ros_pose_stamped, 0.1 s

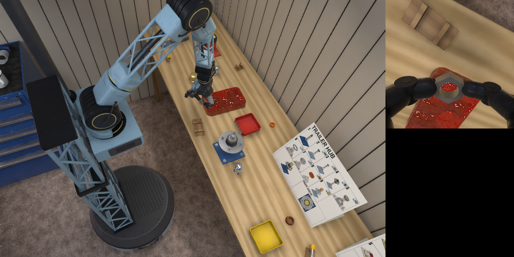R 582 97 991, 0 0 -100, -29 96 0, 30, tips 0 -28 157, 30 98 176, 0 25 159, -30 96 175. Base. Camera 73 -709 2212, 26 46 -85, 89 -45 3
pose: {position: {x: 0.5820, y: 0.0965, z: 0.9911}, orientation: {x: -0.147, y: 0.989, z: -0.002, w: 0.002}}
gripper: {position: 0.0300}
thumb: {thumb_x: 0.0000, thumb_y: -0.0284, thumb_z: 0.1575}
index: {index_x: 0.0303, index_y: 0.0975, index_z: 0.1756}
middle: {middle_x: 0.0000, middle_y: 0.0249, middle_z: 0.1594}
ring: {ring_x: -0.0303, ring_y: 0.0957, ring_z: 0.1755}
base: {forward: 0.0000, left: 0.0000, turn_left: 0.000}

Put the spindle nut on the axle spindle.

pose: {position: {x: 0.5855, y: 0.0687, z: 1.0033}, orientation: {x: -0.228, y: 0.974, z: -0.002, w: 0.000}}
gripper: {position: 0.0148}
thumb: {thumb_x: 0.0000, thumb_y: -0.0200, thumb_z: 0.1540}
index: {index_x: 0.0303, index_y: 0.0977, index_z: 0.1755}
middle: {middle_x: 0.0000, middle_y: 0.0105, middle_z: 0.1532}
ring: {ring_x: -0.0303, ring_y: 0.0940, ring_z: 0.1762}
base: {forward: 0.0002, left: 0.0000, turn_left: 0.000}
